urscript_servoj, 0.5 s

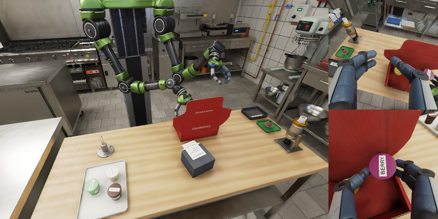R joints -46 18 90 -27 -51 145, 613 122 125, 72 -33 -61, -41 -91 1, 46, tips 0 -32 145, 12 33 147, -12 29 146. L joints 32 17 124 64 -103 75, 598 362 308, 82 1 -58, 0 -100 0, 30, tips 0 24 146, 12 -23 146, -12 -23 146. Torso joints 640. Base. Camera 1188 -241 672, -75 31 -58, 39 92 -1
servoj([-0.8000, 0.3096, 1.5641, -0.4737, -0.8834, 2.5335]) # right
rq_move(163) # right
set_thumb([0.000, -0.032, 0.145]) # right
set_index([0.012, 0.033, 0.147]) # right
set_middle([-0.012, 0.029, 0.146]) # right
servoj([0.5623, 0.3026, 2.1612, 1.1160, -1.7961, 1.3113]) # left
rq_move(195) # left
set_thumb([0.000, 0.024, 0.146]) # left
set_index([0.012, -0.023, 0.146]) # left
set_middle([-0.012, -0.023, 0.146]) # left
set_torso([0.640])
set_base([0.000, 0.000, 0.0000])

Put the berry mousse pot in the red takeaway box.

servoj([-0.8329, 0.3791, 1.4464, -0.5439, -0.8540, 2.6224]) # right
rq_move(193) # right
set_thumb([0.000, -0.026, 0.144]) # right
set_index([0.012, 0.026, 0.146]) # right
set_middle([-0.012, 0.024, 0.145]) # right
servoj([0.5615, 0.3022, 2.1627, 1.1156, -1.7968, 1.3116]) # left
rq_move(194) # left
set_thumb([0.000, 0.025, 0.146]) # left
set_index([0.012, -0.023, 0.147]) # left
set_middle([-0.012, -0.023, 0.147]) # left
set_base([0.000, 0.000, 0.0002])
